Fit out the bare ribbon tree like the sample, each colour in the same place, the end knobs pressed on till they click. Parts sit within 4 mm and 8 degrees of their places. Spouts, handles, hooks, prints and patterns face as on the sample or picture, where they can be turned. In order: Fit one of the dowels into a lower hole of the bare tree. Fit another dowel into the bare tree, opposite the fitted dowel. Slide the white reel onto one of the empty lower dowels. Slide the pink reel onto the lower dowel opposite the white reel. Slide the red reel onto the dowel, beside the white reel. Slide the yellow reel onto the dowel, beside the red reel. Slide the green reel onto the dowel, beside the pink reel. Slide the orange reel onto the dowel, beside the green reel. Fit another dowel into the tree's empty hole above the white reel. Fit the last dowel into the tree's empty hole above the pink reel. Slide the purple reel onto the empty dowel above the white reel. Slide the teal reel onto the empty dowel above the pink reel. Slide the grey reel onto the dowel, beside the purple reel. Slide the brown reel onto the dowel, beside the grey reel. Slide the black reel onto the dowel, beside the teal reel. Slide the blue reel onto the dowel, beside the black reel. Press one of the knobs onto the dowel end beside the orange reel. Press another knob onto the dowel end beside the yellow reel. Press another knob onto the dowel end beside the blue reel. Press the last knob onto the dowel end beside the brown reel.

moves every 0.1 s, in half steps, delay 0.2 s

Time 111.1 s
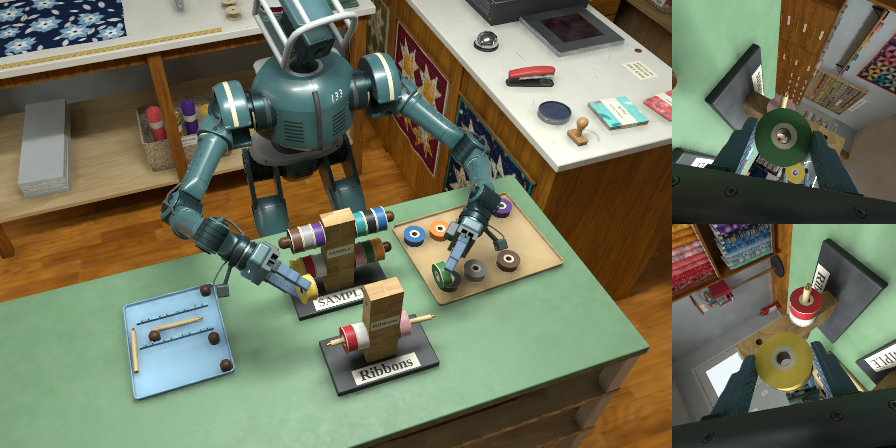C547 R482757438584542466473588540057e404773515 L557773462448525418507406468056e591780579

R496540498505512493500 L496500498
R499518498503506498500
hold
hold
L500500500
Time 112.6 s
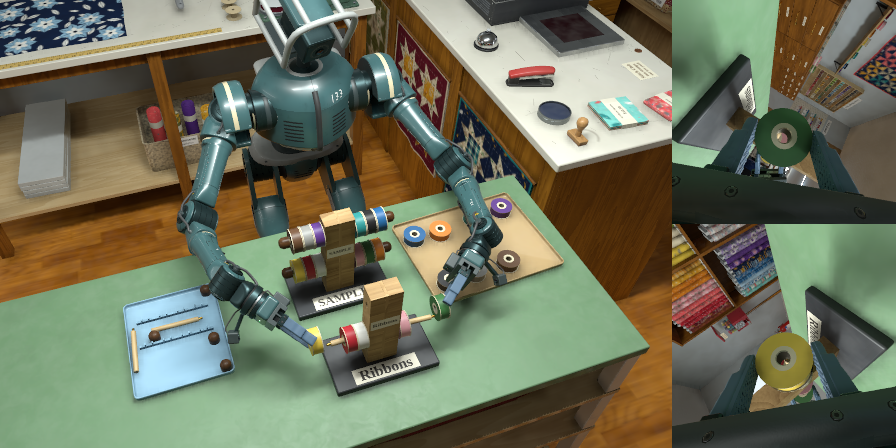C547 R487777423581539457483587547057e414777514 L557779446446523419509406467056e580778566

R523500503 L480502489
R522500506 L479502491
R520500507 L483500494
R515500505 L485500495
R515498505 L492500498
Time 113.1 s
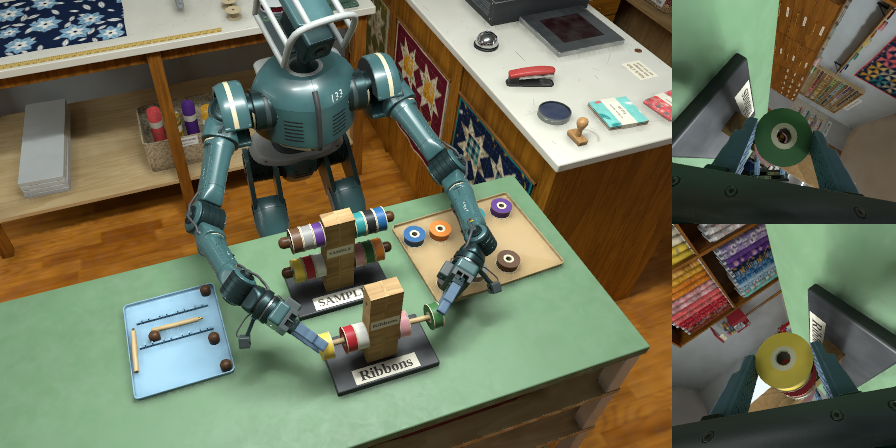C547 R493778422581539456483587547057e419775512 L553780442447523419509406467056e575776561

L497500499
hold
L500500500
hold
R500500500 L497500499
R506500503 L490500499
R516502507 L481500495
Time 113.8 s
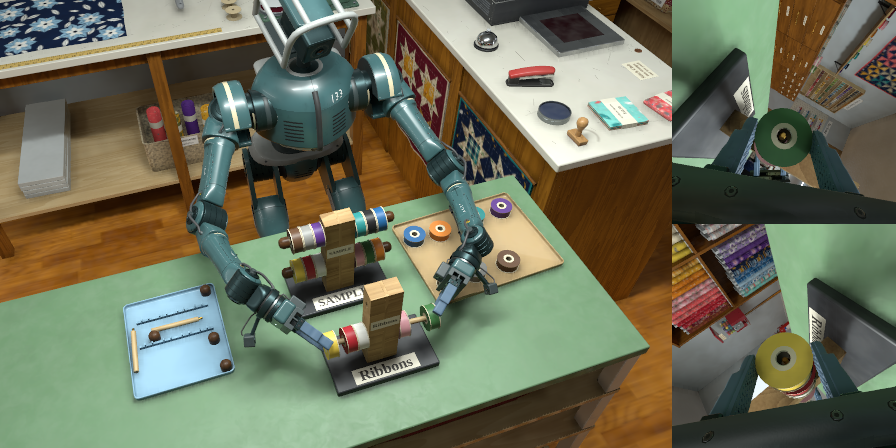C547 R495778423581540457483587547057e420775512 L552780442447523419509406467056e574776561

R525504511 L467502491
R528504512 L456502488
R521502509 L455502489
R513500506 L462500490
L477500492
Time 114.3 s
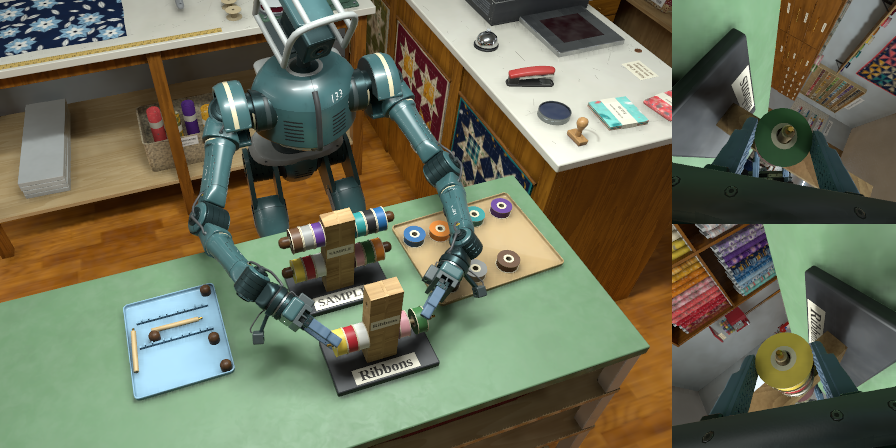C547 R499779425581539456484587547057e421777513 L542781440447523419509406467056e571777559

L485500497502502499500
L485500497
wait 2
R512500505 L487500498
R509500504 L489500497
R504500502 L493500500
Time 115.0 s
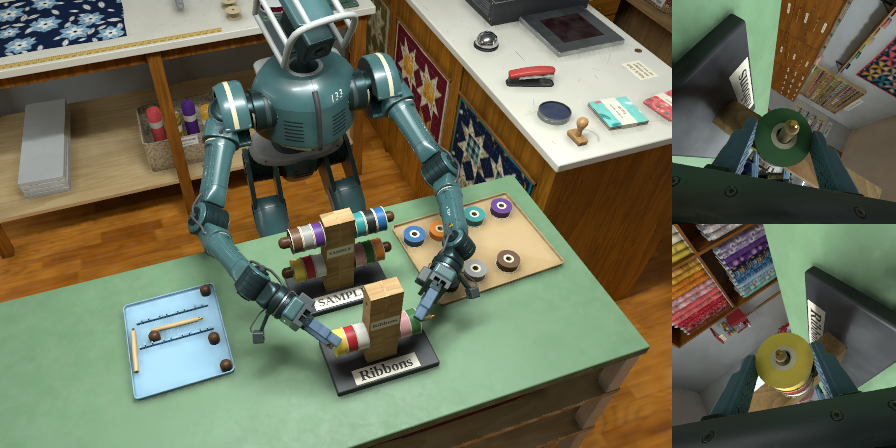C547 R499779425580539456484587547057e421777513 L541781439447523418509406467056e570776559

R498500501 L496500500
R497500499 L498500501
R497500499500498500500 L499500503
R497500499
R498500501500500500512 L500500500500500500513
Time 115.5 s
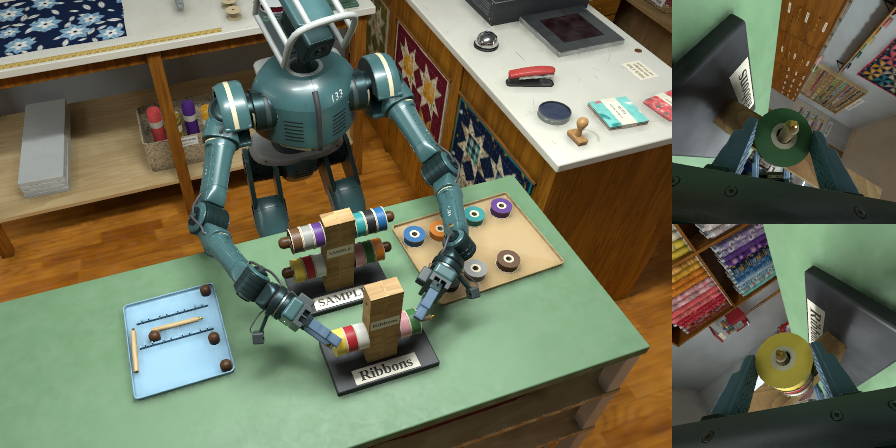C547 R499779425581539456483587547057e421776513 L541781439447524419509406467056e570776558

hold
hold
R499500498
L501500502
R497496502 L504498507
